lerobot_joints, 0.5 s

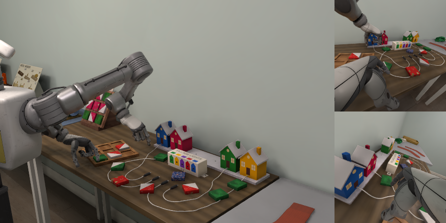R joints 101 53 -117 98 -95 88 -3, 582 -312 79, 27 -9 -96, -36 -93 -1, 52, tips 11 4 134, 16 98 136, 7 47 80, -11 44 71. L joints 50 15 -63 128 -149 76 -91, 297 -199 72, -31 -54 -78, -88 47 3, 52, tips 11 -5 134, 17 -98 135, 7 -47 80, -11 -43 71. Torso joints 659. Base. Camera -886 -1223 745, 85 44 -29, 45 -89 -5
{"right_j1.pos": 100.7, "right_j2.pos": 53.4, "right_j3.pos": -116.6, "right_j4.pos": 97.5, "right_j5.pos": -95.1, "right_j6.pos": 88.2, "right_j7.pos": -2.5, "right_grip.pos": 50, "right_thumb_x.pos": 11.0, "right_thumb_y.pos": 4.3, "right_thumb_z.pos": 133.9, "right_index_x.pos": 16.4, "right_index_y.pos": 97.5, "right_index_z.pos": 135.8, "right_middle_x.pos": 6.9, "right_middle_y.pos": 47.2, "right_middle_z.pos": 79.8, "right_ring_x.pos": -10.6, "right_ring_y.pos": 43.5, "right_ring_z.pos": 71.1, "left_j1.pos": 50.0, "left_j2.pos": 15.3, "left_j3.pos": -63.2, "left_j4.pos": 128.3, "left_j5.pos": -149.3, "left_j6.pos": 76.1, "left_j7.pos": -90.5, "left_grip.pos": 50, "left_thumb_x.pos": 11.0, "left_thumb_y.pos": -4.5, "left_thumb_z.pos": 133.9, "left_index_x.pos": 16.5, "left_index_y.pos": -97.6, "left_index_z.pos": 135.0, "left_middle_x.pos": 7.1, "left_middle_y.pos": -46.9, "left_middle_z.pos": 79.9, "left_ring_x.pos": -10.8, "left_ring_y.pos": -43.4, "left_ring_z.pos": 71.0, "t1.pos": 659.3, "forward.pos": 0.0, "left.pos": 0.0, "turn_left.pos": 0.0}

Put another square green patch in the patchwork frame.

{"right_j1.pos": 98.8, "right_j2.pos": 63.3, "right_j3.pos": -120.0, "right_j4.pos": 93.1, "right_j5.pos": -95.9, "right_j6.pos": 83.1, "right_j7.pos": -32.0, "right_grip.pos": 50, "right_thumb_x.pos": 11.5, "right_thumb_y.pos": 4.3, "right_thumb_z.pos": 133.9, "right_index_x.pos": 16.4, "right_index_y.pos": 98.1, "right_index_z.pos": 135.7, "right_middle_x.pos": 6.9, "right_middle_y.pos": 47.4, "right_middle_z.pos": 79.4, "right_ring_x.pos": -10.6, "right_ring_y.pos": 43.9, "right_ring_z.pos": 71.2, "left_j1.pos": 50.0, "left_j2.pos": 15.5, "left_j3.pos": -63.1, "left_j4.pos": 128.3, "left_j5.pos": -149.2, "left_j6.pos": 76.0, "left_j7.pos": -90.6, "left_grip.pos": 50, "left_thumb_x.pos": 11.4, "left_thumb_y.pos": -4.9, "left_thumb_z.pos": 133.9, "left_index_x.pos": 16.6, "left_index_y.pos": -97.7, "left_index_z.pos": 135.0, "left_middle_x.pos": 7.1, "left_middle_y.pos": -46.9, "left_middle_z.pos": 79.6, "left_ring_x.pos": -10.8, "left_ring_y.pos": -43.5, "left_ring_z.pos": 70.2, "t1.pos": 659.2, "forward.pos": 0.0, "left.pos": 0.1, "turn_left.pos": 0.0}
